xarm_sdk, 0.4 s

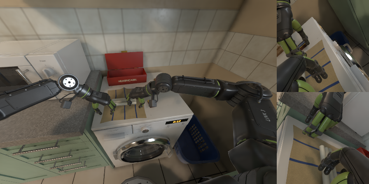R 460 -95 912, 15 7 -99, 52 84 14, 42, tips 15 18 125, 24 75 125, 6 76 125, -10 41 66, -22 39 59. L 452 68 908, 0 -1 -100, 9 100 -1, 42, tips 15 -19 124, 24 -75 125, 6 -75 125, -10 -40 66, -22 -39 60. Base. Camera 105 -22 1309, 75 -19 -64, -25 -97 0
right.set_servo_cartesian([460.5, -94.8, 912.4, 172.2, 5.2, 147.3])
right.set_gripper_position(376)
right.move_thumb(14.9, 18.0, 124.6)
right.move_index(23.8, 75.3, 125.4)
right.move_middle(6.0, 75.5, 125.2)
right.move_ring(-10.0, 40.6, 66.0)
right.move_little(-21.6, 39.3, 59.3)
left.set_servo_cartesian([451.6, 68.4, 907.9, -179.7, 0.3, 174.8])
left.set_gripper_position(370)
left.move_thumb(15.0, -18.5, 124.4)
left.move_index(23.7, -75.3, 125.3)
left.move_middle(6.0, -75.3, 125.2)
left.move_ring(-9.7, -40.2, 66.5)
left.move_little(-21.5, -39.4, 59.7)
base.move(0.0, 0.0, 0.0)

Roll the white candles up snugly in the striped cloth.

right.set_servo_cartesian([430.1, -115.8, 908.1, 179.5, -0.4, 173.6])
right.set_gripper_position(374)
right.move_thumb(14.7, 17.9, 124.6)
right.move_ring(-10.0, 40.6, 66.2)
right.move_little(-21.4, 39.3, 59.3)
left.set_servo_cartesian([452.1, 69.0, 907.9, -179.6, 0.6, 174.7])
left.set_gripper_position(372)
left.move_thumb(15.1, -18.1, 124.4)
left.move_index(23.7, -74.8, 125.4)
left.move_middle(6.3, -75.2, 125.3)
left.move_ring(-9.8, -39.9, 66.4)
left.move_little(-21.4, -39.5, 59.7)
